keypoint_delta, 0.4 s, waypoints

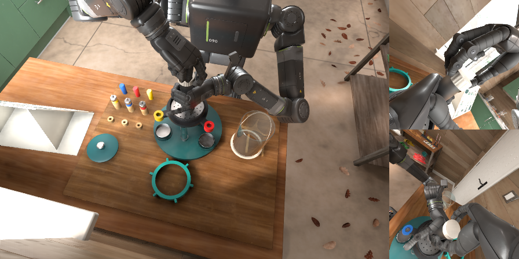R -18 433 379, 0 100 1, 90 0 -43, 51, tips 15 14 125, 24 80 126, 6 80 126, -10 41 64, -22 40 58. L -75 498 398, -94 3 35, 35 1 94, 42, tips 15 25 115, 20 -33 76, 6 -31 74, -8 -27 72, -29 -116 93. Base. Camera 755, 1 89 45, 100 -1 0

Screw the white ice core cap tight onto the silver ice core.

R502500498489501455509501544t500500500i500500500m500501500r500500502l501500502 L501500499501500505498500496t500501500i500498495m500498492r500498494l500500500 B500500500
